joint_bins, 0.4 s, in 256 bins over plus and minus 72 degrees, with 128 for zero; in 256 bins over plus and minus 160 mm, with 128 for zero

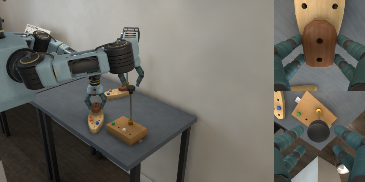R joints 104 47 -101 90 -81 89 -88, 521 -233 278, 0 0 -100, 65 -76 0, 46, tips 19 -31 131, 19 31 131, -19 31 131, -19 -32 131. L joints 83 8 -112 70 -89 66 -160, 494 11 66, 0 0 -100, -73 68 0, 48, tips 19 32 131, 19 -32 131, -19 -30 131, -19 31 131. Torso joints 766. Base. Camera -271 -1000 764, 66 61 -44, 68 -73 1

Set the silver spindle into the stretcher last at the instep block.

128 128 128 128 128 128 128 105 128 128 128 128 128 128 128 128 128 128 128 128 125 127 127 124 127 126 126 75 128 128 128 128 128 128 128 128 128 128 128 128 128 128 128 128
